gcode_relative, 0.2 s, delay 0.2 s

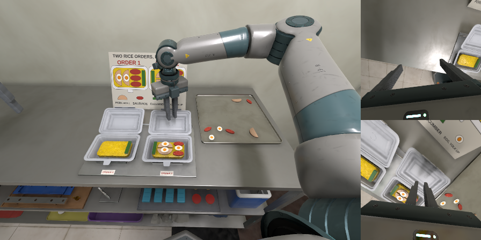R 581 -139 930, 0 0 -100, 18 -98 0, 19. L 645 428 1053, 0 0 -100, 0 -100 0, 128. Base. Head -19 44. Camera 134 -26 1347, 68 -24 -69, -32 -95 0

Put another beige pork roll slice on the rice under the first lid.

T1 G91 G1 X10.8 Y-45.0 Z0.1 A0.0 B0.1 C6.6 S18.9
T2 G91 G1 X0.0 Y-0.4 Z0.1
